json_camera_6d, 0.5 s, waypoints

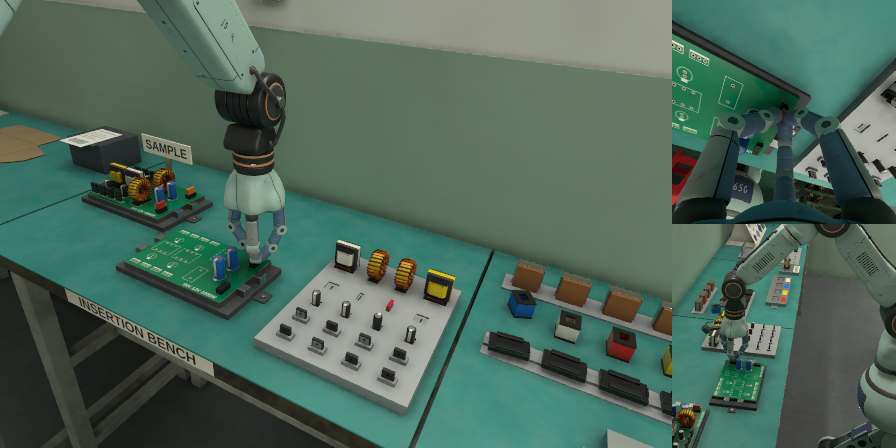R -128 49 725, -5 88 48, 87 27 -40, 0, tips 0 -11 144, 5 4 145, -5 5 143. Base. Camera 432, 6 -87 -48
{"arm": {"position": [-0.128, 0.049, 0.725], "rotation": [0.484, -0.396, 0.781, 0.874, 0.270, -0.405], "gripper": 0.000, "thumb": [0.000, -0.011, 0.144], "index": [0.005, 0.004, 0.145], "middle": [-0.005, 0.005, 0.143]}, "base": [0.000, 0.000, 0.000]}

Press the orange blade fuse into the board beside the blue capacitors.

{"arm": {"position": [-0.128, 0.050, 0.724], "rotation": [0.484, -0.393, 0.782, 0.874, 0.269, -0.405], "gripper": 0.020, "thumb": [0.000, -0.021, 0.146], "index": [0.015, 0.009, 0.146], "middle": [-0.015, 0.009, 0.146]}, "base": [0.000, 0.000, 0.000]}
